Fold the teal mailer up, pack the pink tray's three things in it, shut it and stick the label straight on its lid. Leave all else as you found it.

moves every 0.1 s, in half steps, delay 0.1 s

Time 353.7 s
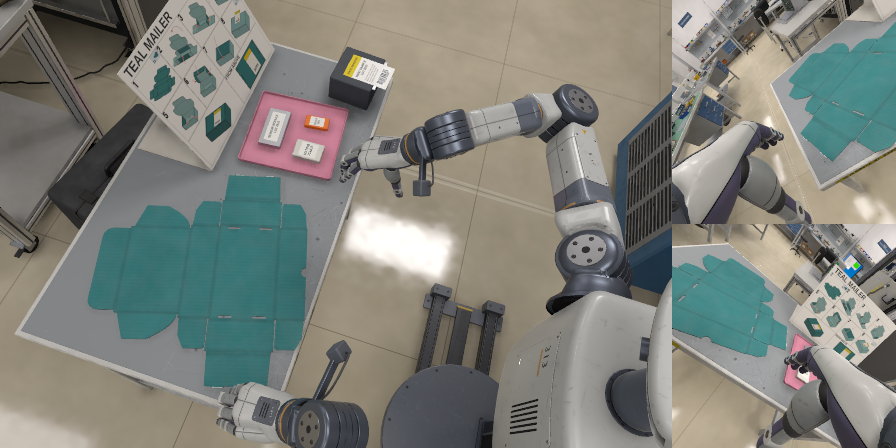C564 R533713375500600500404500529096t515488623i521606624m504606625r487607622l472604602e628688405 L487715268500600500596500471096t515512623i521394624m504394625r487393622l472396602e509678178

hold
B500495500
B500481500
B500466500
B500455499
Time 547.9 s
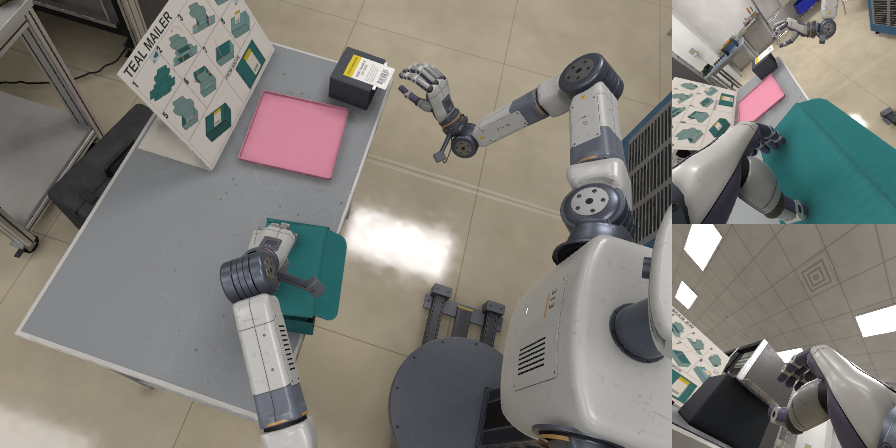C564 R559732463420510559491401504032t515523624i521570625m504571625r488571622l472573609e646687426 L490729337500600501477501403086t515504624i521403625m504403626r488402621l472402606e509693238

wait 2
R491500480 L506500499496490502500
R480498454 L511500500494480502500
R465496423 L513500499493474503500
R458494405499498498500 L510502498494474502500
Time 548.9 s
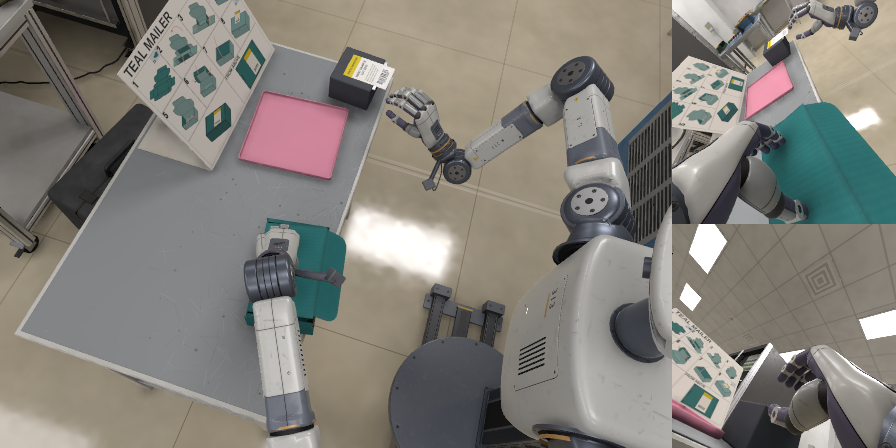C564 R548731436420511559490401504032t515523624i521570625m504571625r488571622l472573609e640692426 L493730336499600500497500400086t515503624i521402625m504403626r488402621l472402606e509693233

R449494391 L475502508502506499500
R452496392498496496500 L464500513500510500500
R452496392498496496500 L456502514500512500500
R451498395498494494500 L454502515500514500500
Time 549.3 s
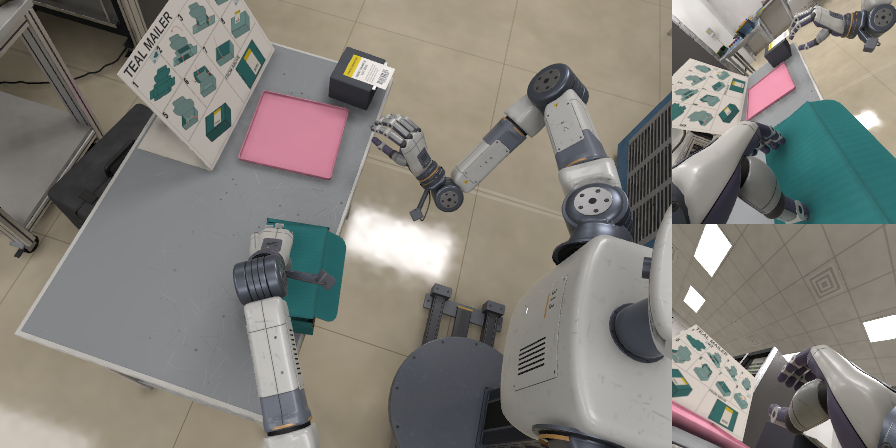C564 R538730414419513557488401505032t515523624i521570625m504571625r488571622l472573609e629699426 L487730338500600501492500400087t515504624i521402625m504403626r488402621l472402606e509693238

R450498393497494493500e432544488 L456502514500512500500i500501500
R450498393496492491500e428540485 L460502513500512500500
R451498390495490489500e423540478 L470502511
R452498392493490488500e424540474 L479502507500506500500
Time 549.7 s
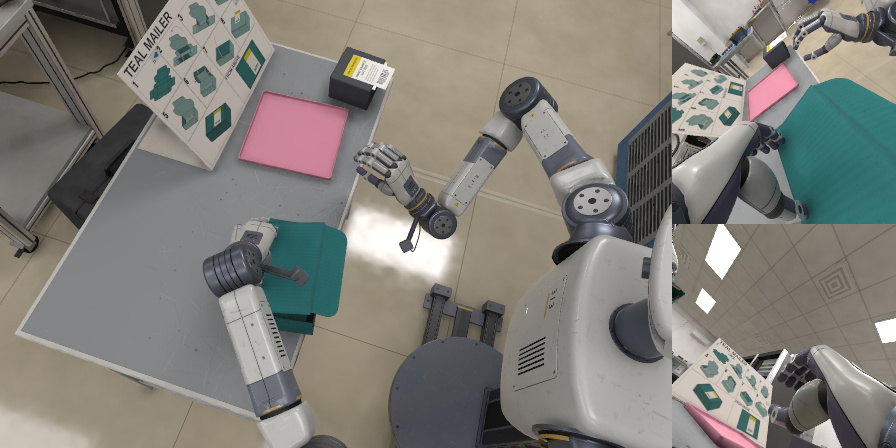C564 R528730392418519554482402507032t515523624i521570625m504571625r488571622l472573609e614707423 L479730340500600501483501401087t515504624i521402625m504403626r488402621l472402606e509693246

R456496397491490484500e427534472 Li500501500
R463496398489488479500e434526472 L496500502
R476494412486488473500e449516478 Li500501500
R484494426485486469500e461504486 L500502500
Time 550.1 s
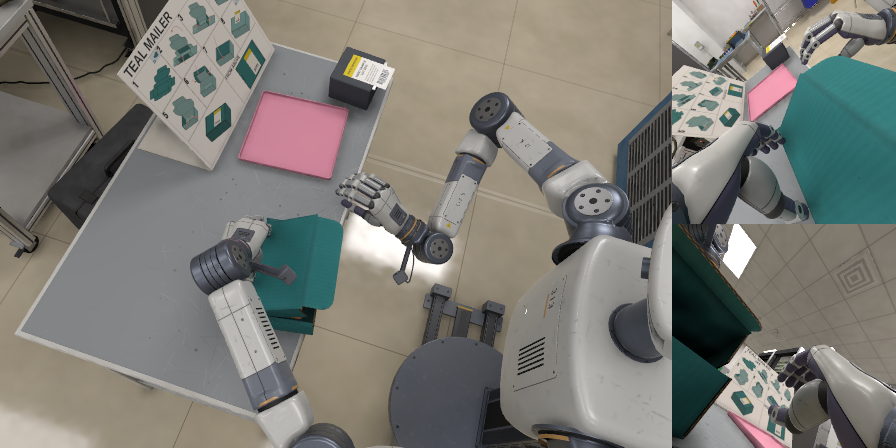C564 R520730371417532546469405511032t515523624i521570625m504571625r488571622l472573609e601713418 L477730341501600501482501402086t515504624i521403625m504403626r488402621l472402606e509692247

R491494439484486468500e470496491
R494494446484486468500e473490494 Li500501501
R495494448483486466500
R497496447483488466500
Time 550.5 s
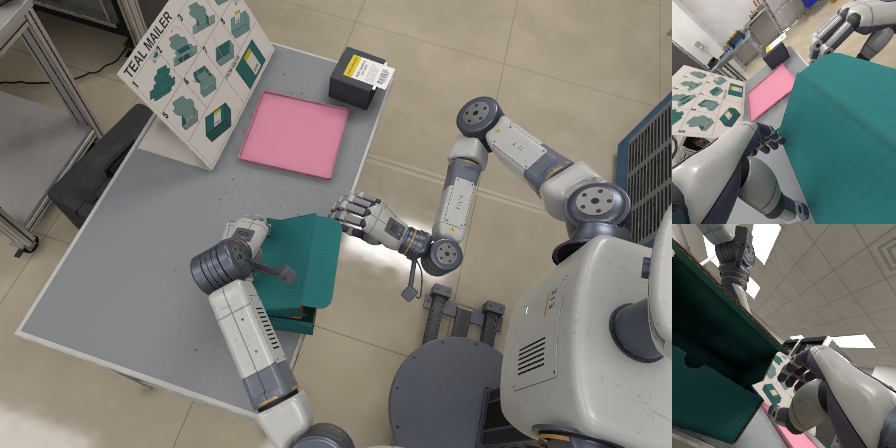C564 R518729359423554534448416517032t515523624i521570625m504571625r488571622l472573609e595712416 L477730341500600501482501402086t515504624i521403625m504403626r488402621l472402606e509692247

R497496442483490466500
R498500440485490465500
R500504433487492464500e439502465
R503508429486496462500e428506452 Li500499500
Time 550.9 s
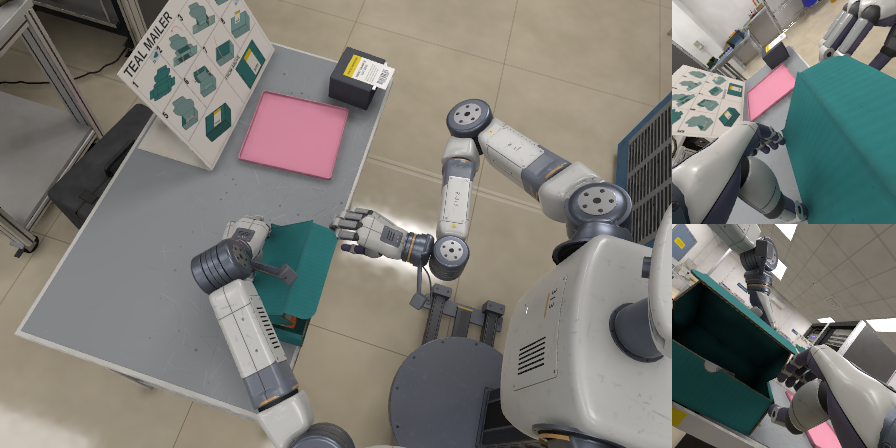C564 R518730347437574522429433521032t515523624i521570625m504571625r488571622l472573609e586712411 L477730341500600501482501402086t514504624i521403626m504403626r488402621l472402606e509692248

R505510424486498462500e425512441
R505512424486498462500e431518436
R505512430488498466500e441516438 Lt501500501
R504510444490498472500 L500500500
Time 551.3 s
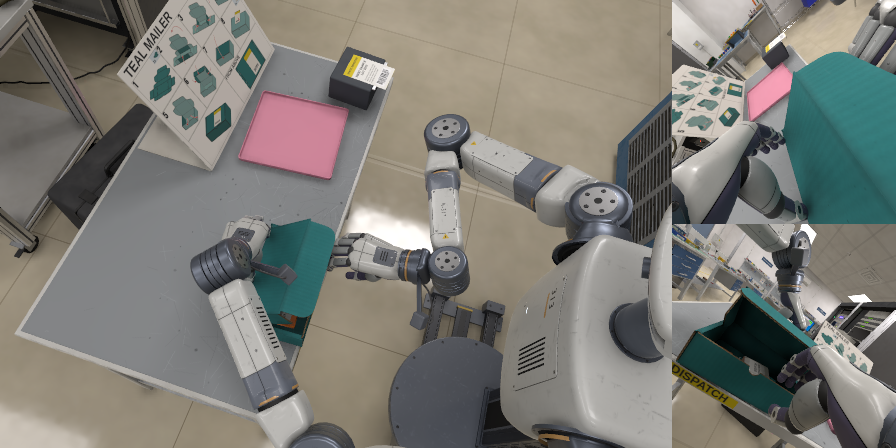C564 R520732331458590513414456525032t515523624i521570625m504571625r488571622l472573609e572715399 L477730341500600501482501402086t514504624i521402626m504403626r488402621l472402606e509692248

R503506466495500483500 Li500500499
hold
hold
Lt501500499
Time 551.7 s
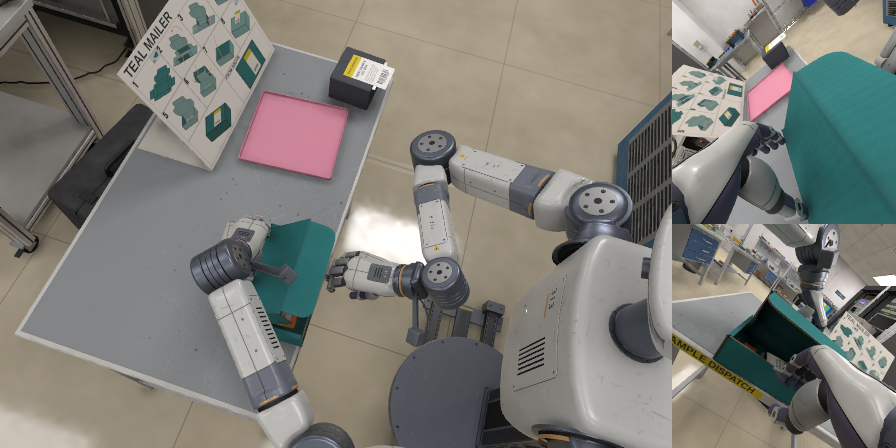C564 R521734325467594510410466526032t515523624i521570625m504571625r488571622l472573609e569716395 L477730341500600501482501402086t514504625i521403625m504403626r488402621l472402606e509692248

hold
Lt502500499
R499504498t500494500i500506500m500506500r500506500l501505500 L496498502
R494520496501498502500l501506500 L479492507
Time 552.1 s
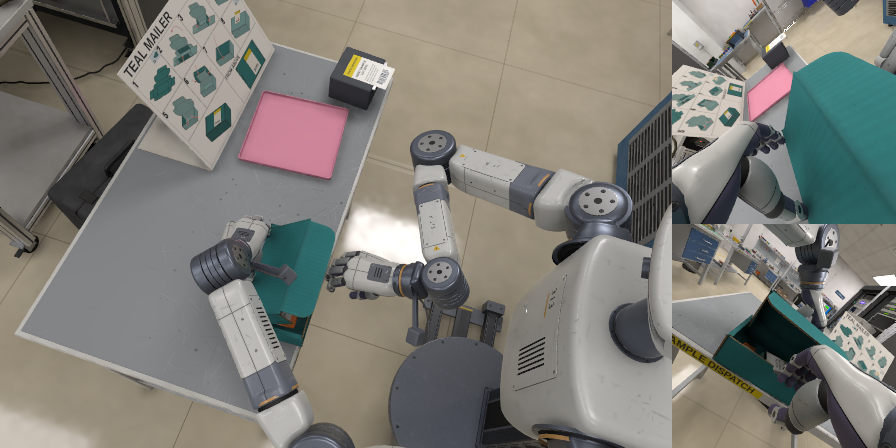C564 R521734325467594510410466526032t515523624i521570625m504571625r488571622l472573609e569716395 L477730341500600501482501402086t515504624i521402625m504403626r488402621l472402606e509692248

R486538493502496504500l500505500 L462482512499498503500
R482546493502496506500 L456476510497486503500t499500501
R480542493501496506500 L459470506496476506500
R473526498 L468468503495468509500e497466497
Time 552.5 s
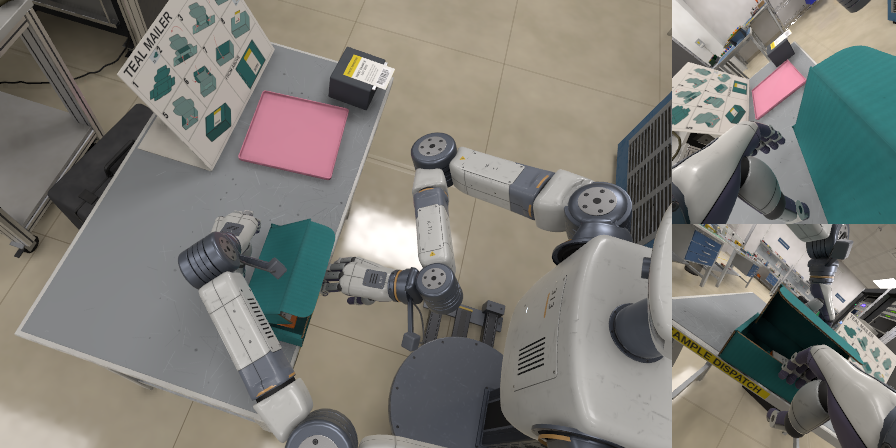C564 R518740324464593510410463524043t515518624i521576625m504576625r488577622l472579609e571720395 L470727343499600500487499401087t516504624i521402625m504403626r488402621l472402606e510688253

R464512507500500500500e500492504 L476472499493464509500e496462491
R453502513500502500500e493484505 L480472498491462510500
R447498518 L480474498491462510500
R447500518500502500500m500502500 L480474498493464509500
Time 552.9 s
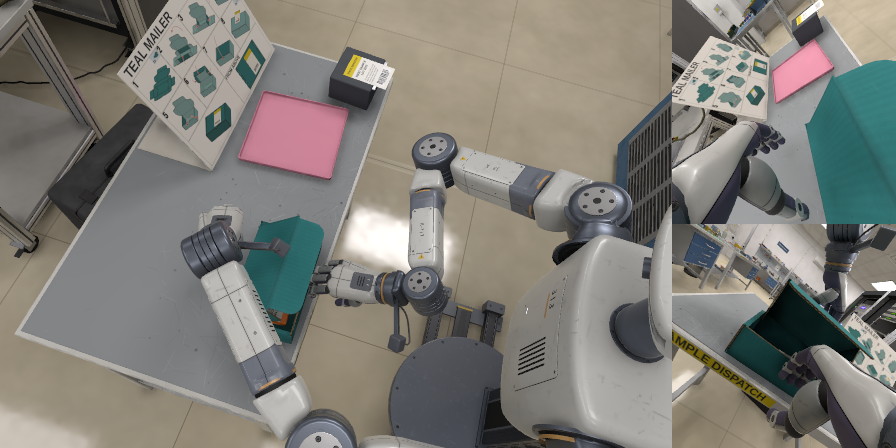C564 R511743325463592510411462524043t515518624i521576625m504575625r488577622l472579609e570718395 L465721342493600494512494401086t515504625i521402625m504403626r488402621l472402606e509681252

R453498518 L482474499493464509500
R462500512498502501500 L496482495490468507500
R475498508499502498500m500502500 L510492493489472505500
R505494496498502494500 L513500495493484503500
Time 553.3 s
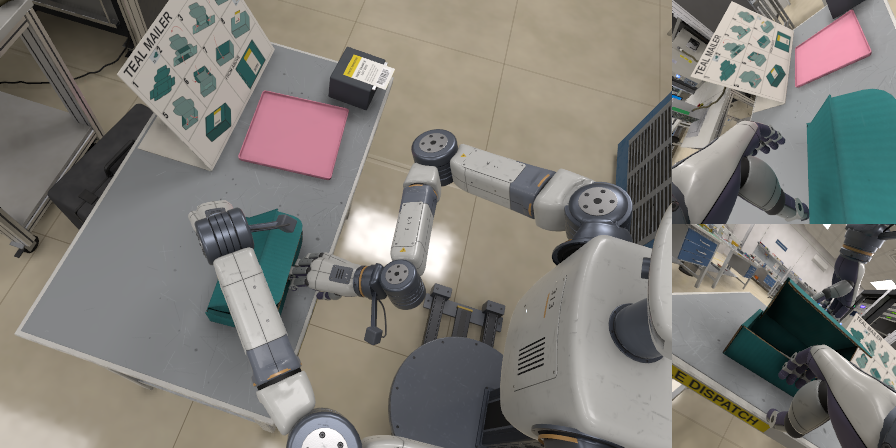C564 R502743328464593510411462525043t515517624i521576625m504575625r488577622l472579609e570717396 L463717341491598485535490407086t515504625i521402625m504403626r488402621l472402606e509676252

R534486483496500486500m500503501e489492494
R558474473492500477500m500501501e483486490 L499500498
R567460474492500471500m500499500e478486483
R562456478491500469500e480490483
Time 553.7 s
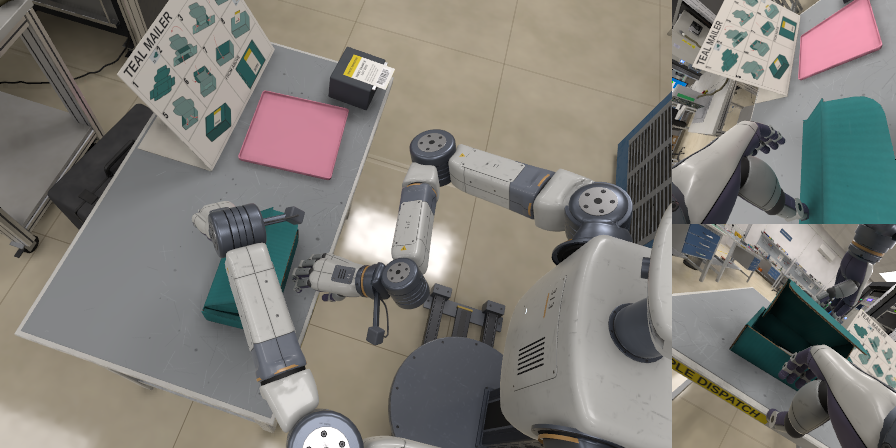C564 R509739325474596507408473527045t515517624i521576625m504578626r488577622l472579609e567715394 L464717341490598483540488409086t515504625i521402625m504403626r488402621l472402606e509675252

R549462483493500473500e477478488
R529476492497500482500
hold
R502498499
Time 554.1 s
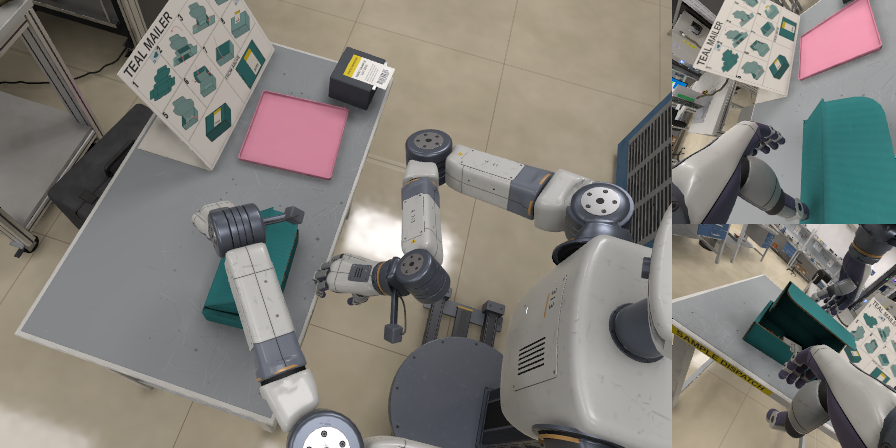C564 R519733322489599503405489528044t515517624i521576625m504577625r488577622l472579609e564712392 L464717341490598483540488409086t515504625i521402625m504403626r488402621l472402606e509675252

hold
hold
hold
L501516491496492500500
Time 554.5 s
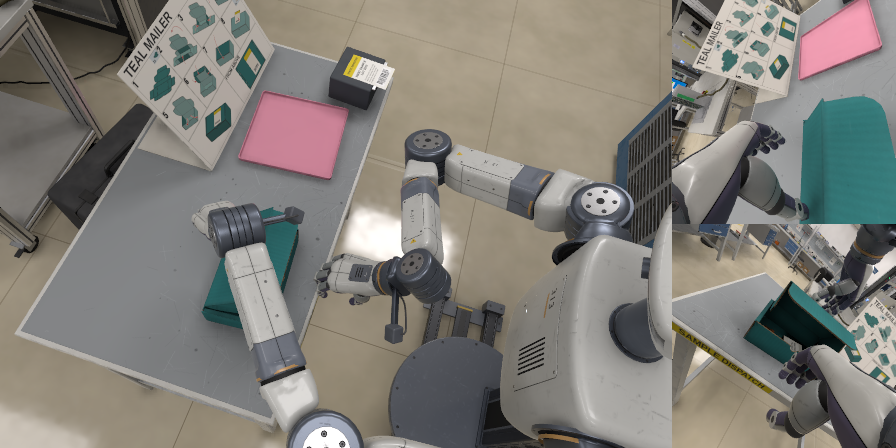C564 R519733322490599504405489528044t515517624i521576625m504577625r488577622l472579609e564712392 L464717341490598483540488409086t515504625i521402625m504403626r488402621l472402606e509675252

L501532482490488502500
L503544481483486501500
L502544490478486500500
L496540500476480495500t500500499
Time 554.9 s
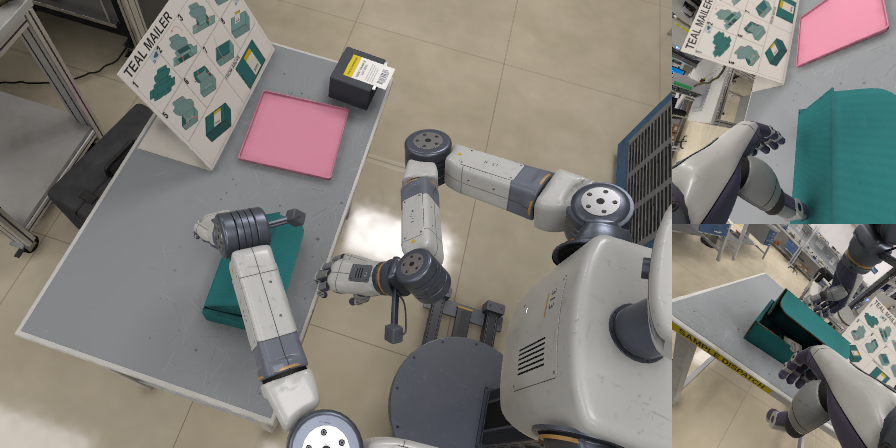C564 R519733322490599504405489528044t515517624i521576625m504577625r488577622l472579609e564712392 L464724337492596472548479415086t515504625i521402625m504403626r488402621l472402606e510676254

L490532502476474490500
L486526504478470490500
L486524504478470490500
L489520500481478491500
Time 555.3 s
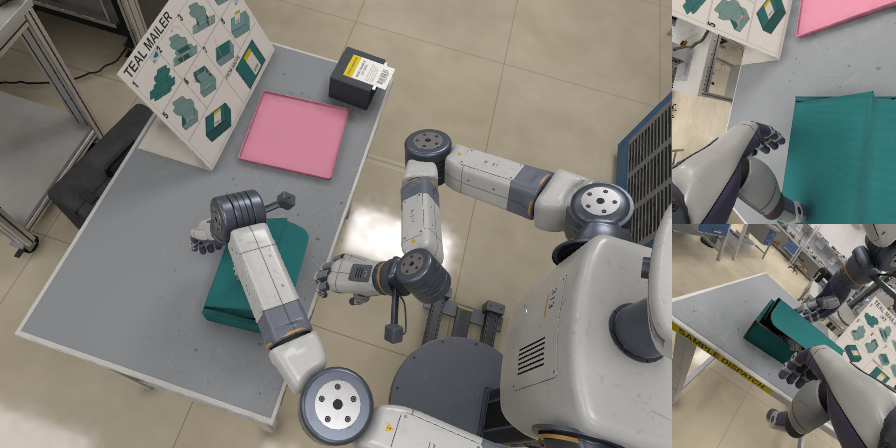C564 R519733322490599504405489528044t515517624i521576625m504577625r488577622l472579609e564712392 L462729337505590457561463430087t514505624i521402625m504403626r488402621l472402606e514677269

L495516498484490494500t502498501
L501510493491510499500
L505506491498522501500
L504502490501520502500
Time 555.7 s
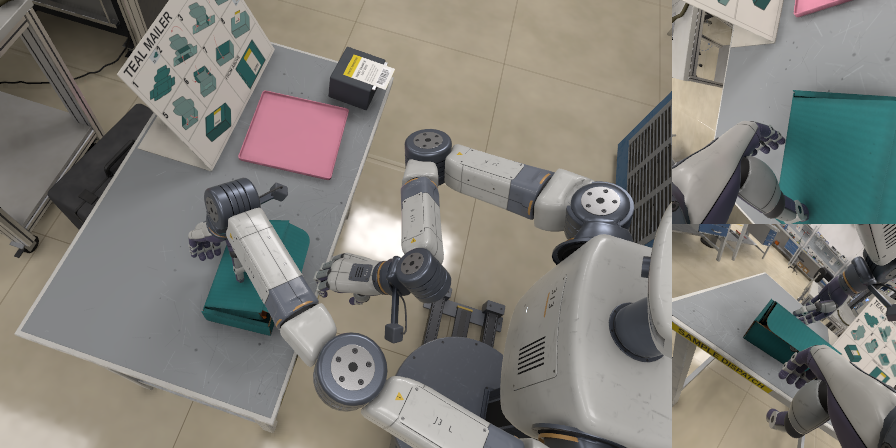C564 R519733322490599504405489528044t515517624i521576625m504577625r488577622l472579609e564712392 L462731336506587450558456431086t515504624i521402625m504403626r488402621l472402606e517678274

hold
L500500500
hold
hold
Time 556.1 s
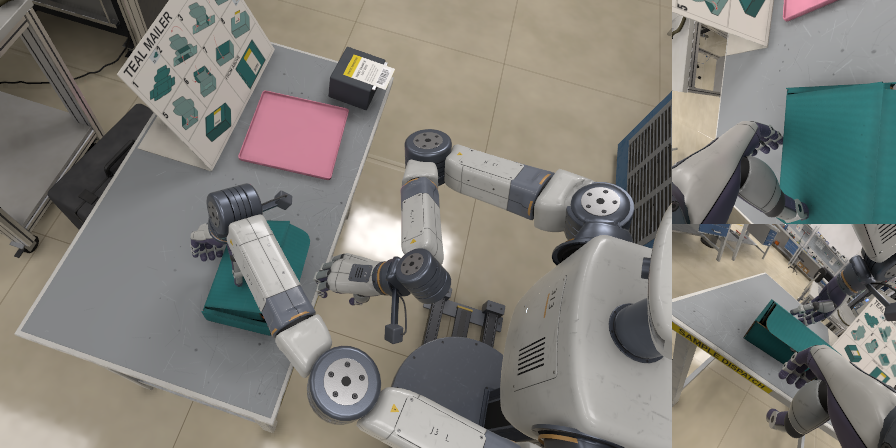C564 R519733322490599504405489528044t515517624i521576625m504577625r488577622l472579609e564712392 L463731335504587450555457429086t515503624i521402625m504403626r488402621l472402606e516678272

R489500505499496498500 L504502498503502501500e495492483
R481502510498494496500 L507502497505504502500
R476502515498492494500
R476502515498492496500
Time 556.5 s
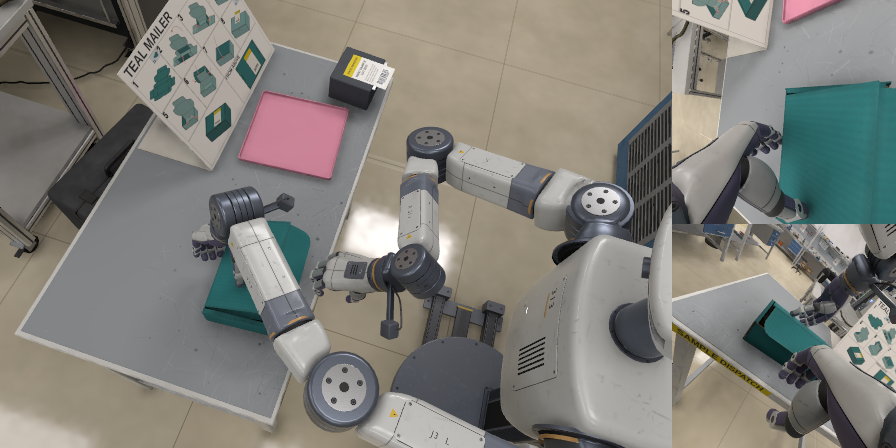C564 R516733324492600502403491524044t515517624i521576625m504577625r488577622l472579609e565711394 L463731335502588452554459427085t515503625i521402625m504403626r488402621l472402606e514677268

R477500512499494498500 L502502499500502500500
R477500508 L502502499500504500500t501501500
R479494502 L500500500497506499500
R483490501 L498498501494504496500t500501500
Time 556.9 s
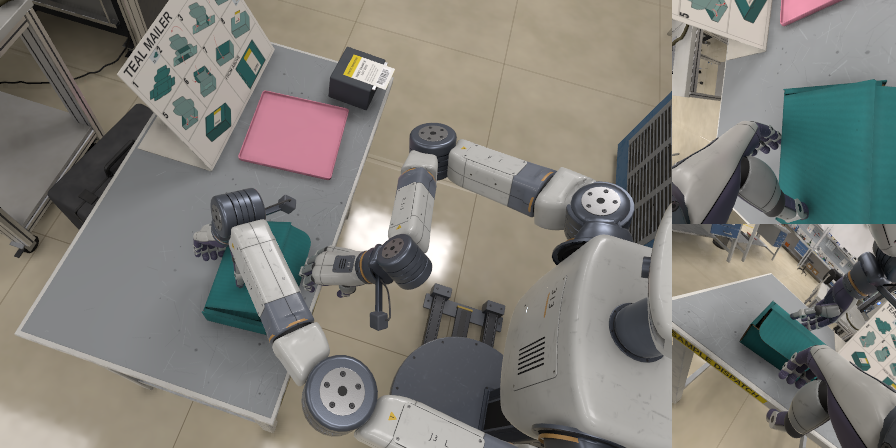C564 R511733325493600502403492522044t515517624i521576625m504576625r488577622l472579609e565710395 L463732335501588452552458426086t515504625i520402625m504403626r488402621l472402606e514677268

R486488504 L497498503491504495500i501501501
R486494504 L497498503491504495500
R483500505m500502500 L499498503494504496500
R478506505 L498498501497504497500
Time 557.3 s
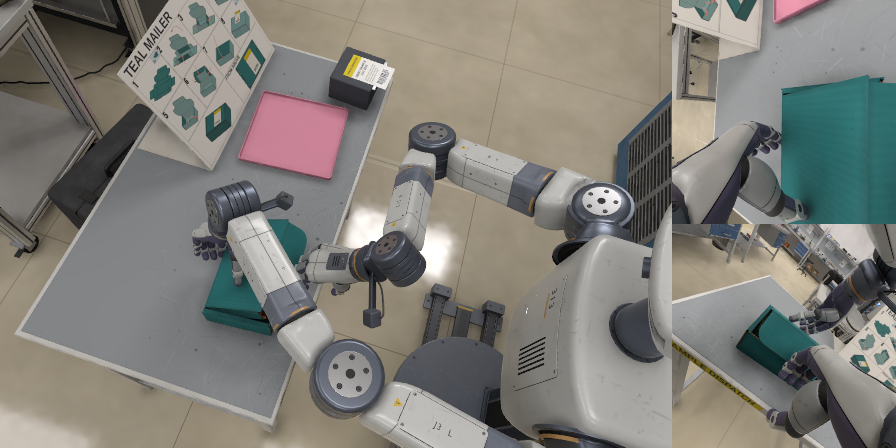C564 R508731326493600502403492522043t515517624i521576625m504575625r488577622l472579609e565709395 L463731335503585447549453427087t515504625i521402626m504403626r488402621l472402606e517677275

R476508506501500502500 L498498501495504498500i501502500
R475508506501500508500m500503501 L498500501495504498500
R476506506504500520500
R478504505506500530500m499504501e511504511
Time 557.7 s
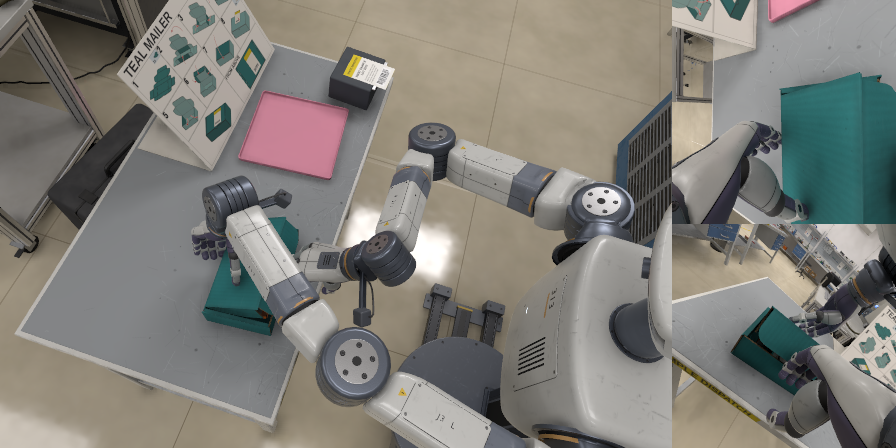C564 R503733327487599503403486522043t515517624i521576625m504574625r488577622l472579609e565710395 L463731335503583445547450427087t515504624i521402625m504403626r488402621l472402606e519677278

R480502504509500535500e511504511
R478500505509500537500m499505501 Lt501499500
R481500506507500538500 Li500503501
R484498504507500536500m500506501
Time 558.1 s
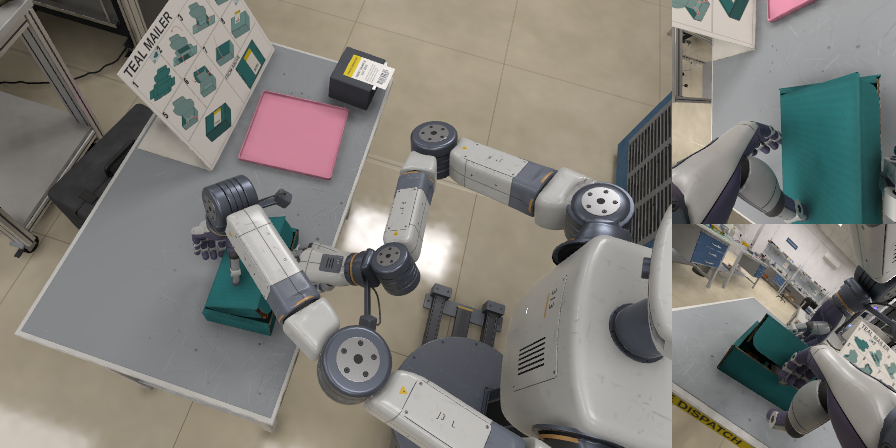C564 R499732328462592509410461520043t515517624i521576625m503574625r488577622l472579609e568712397 L463730335503583444547450427087t514504624i521402625m504403626r488402621l472402606e519677279

R490498502506500524500
R496500500503500512500
Rm501506500 L500502500t503498500
Rm501507500 Li501503500
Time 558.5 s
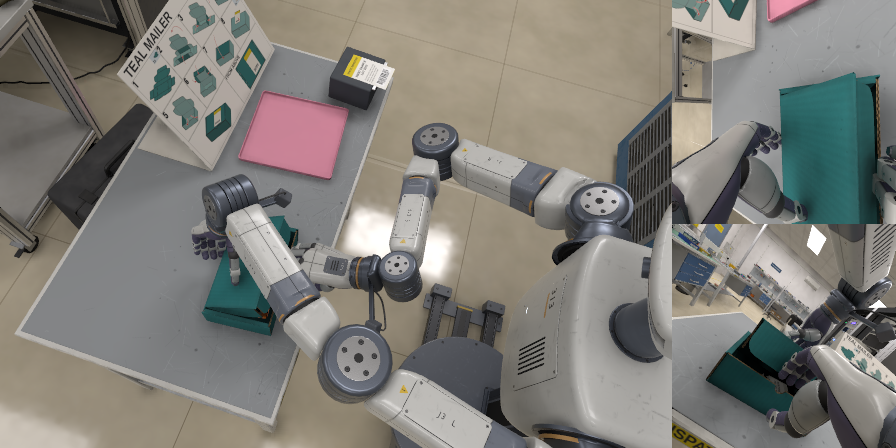C564 R497732329452587511415451519043t515517624i521576625m504575625r488577622l472579609e569713397 L463730335503583444547450427087t513504624i520402626m504403626r488402621l472402606e519677279

hold
R494500501501500502500 L500502500503500501500t504498501
R489498500502498510500m500506501 L499504498506498504500i502504501
R487502501504498516500 L500506496510496504500
